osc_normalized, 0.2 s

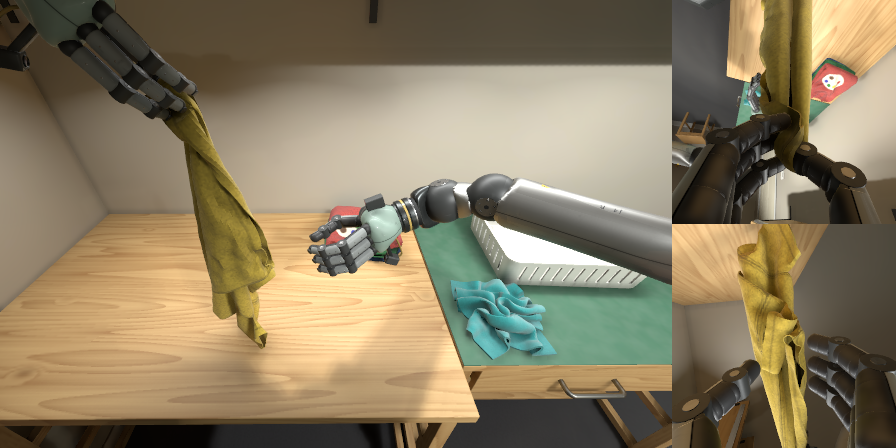R 539 46 282, -20 93 -31, -98 -19 5, 45, tips 0 -32 145, 23 30 147, 0 30 147, -23 31 147. L 513 217 541, 24 -53 -82, 94 34 5, 0, tips 0 4 142, 23 -3 144, 0 -12 147, -23 -3 144. Base. Head 2 36. Camera 142 4 623, 81 3 -59, 4 -100 0

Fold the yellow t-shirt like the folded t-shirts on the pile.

[-0.085, 0.086, 0.006, 0.006, 0.000, 0.007, 0.28, 0.000, 0.000, 0.000, 0.000, 0.000, 0.000, 0.000, 0.000, 0.000, 0.000, 0.000, 0.000, 0.000, 0.000, 0.000, 0.000, 0.000, 0.000, 1.00, 0.000, 0.000, 0.000, 0.000, 0.000, 0.000, 0.000, 0.000, 0.000, 0.000, 0.000, 0.000, 0.000, 0.000, 0.000, 0.000, 0.000]
